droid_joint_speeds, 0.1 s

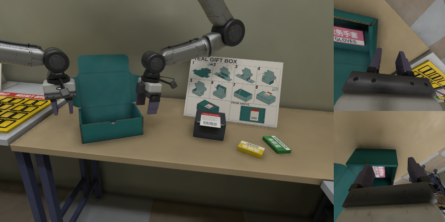R joints 16 46 -112 125 0 -68 -11, 13 -162 112, -5 14 -99, -89 -45 -2, 83. L joints -39 33 -57 123 -17 -77 80, -33 129 122, 0 0 -100, -25 97 0, 37. Torso joints 604. Base. Camera -771 -122 457, 90 -14 -42, -13 -99 5

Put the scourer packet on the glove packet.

[0.09, 0.62, -0.34, 0.08, -0.36, 0.41, -0.50, 0.12, -0.02, 0.01, -0.01, 0.06, -0.01, -0.05, -0.01, 0.61, -0.019, 0.000, 0.000, 0.00]
